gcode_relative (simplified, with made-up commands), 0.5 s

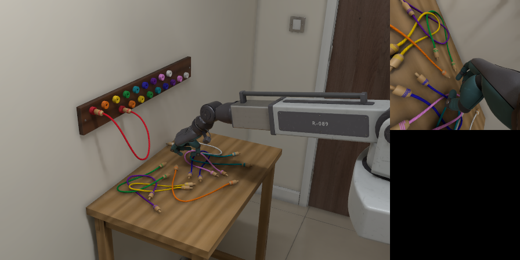R 726 -163 57, 1 -31 -95, 96 26 -8, 12, tips 17 26 104, 17 70 105, 6 36 86, -9 31 78, -18 32 70. Base. Camera 164 1073 784, 36 -84 -42, -92 -40 1

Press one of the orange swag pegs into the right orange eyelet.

G91 G1 X17.8 Y11.3 Z-21.1 A-3.5 B-0.9 C3.5 S12.6
